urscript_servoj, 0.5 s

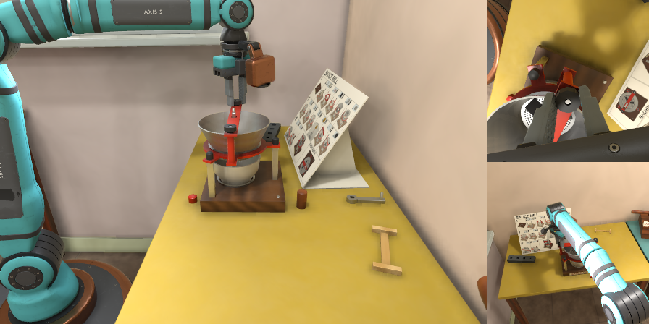R joints 39 1 90 0 88 73, 535 -383 220, 0 1 -100, 93 -38 0, 28. Base. Camera -187 -900 455, 74 51 -43, 56 -83 -2
servoj([0.6818, 0.0210, 1.5729, 0.0070, 1.5446, 1.2774])
rq_move(191)
set_base([0.000, 0.000, 0.0000])

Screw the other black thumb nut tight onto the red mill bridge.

servoj([0.6819, 0.0211, 1.5718, 0.0060, 1.5433, 1.8786])
rq_move(196)
set_base([0.000, 0.000, 0.0003])
